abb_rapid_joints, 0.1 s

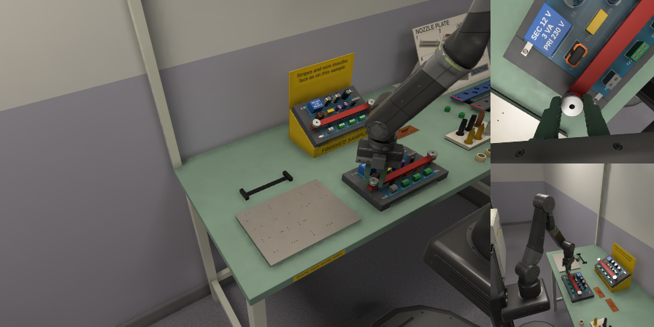R joints -30 30 118 0 32 78, 371 103 56, 0 0 -100, -75 -66 0, 27. Torso joints 506. Base. Camera -99 714 693, 72 -33 -61, -48 -88 -8
MoveAbsJ [-29.6,30.1,117.7,0.3,32.5,78.1], vmax, fine, tool0;
g_MoveTo 26.9;
Set_torso [505.7];
Set_base [0.0,0.0,0.0];

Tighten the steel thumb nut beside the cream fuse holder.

MoveAbsJ [-29.3,30.1,117.3,0.4,32.7,105.7], vmax, fine, tool0;
g_MoveTo 0.0;
